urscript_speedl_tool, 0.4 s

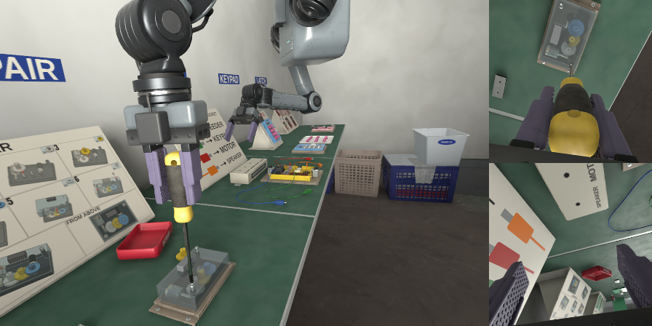R -35 160 993, -33 79 -52, 85 0 -53, 94. L -102 126 340, 0 100 0, 97 0 -23, 36. Base. Camera 320, -2 25 97, 100 7 0

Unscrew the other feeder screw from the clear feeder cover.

speedl(in_tool([0.000, 0.000, 0.000, 0.00, 0.00, 0.00]), a=5) # right
rq_move(0) # right
speedl(in_tool([-0.004, 0.000, 0.026, 0.00, 0.00, -1.03]), a=5) # left
rq_move(255) # left
set_base([0.000, 0.000, 0.000])
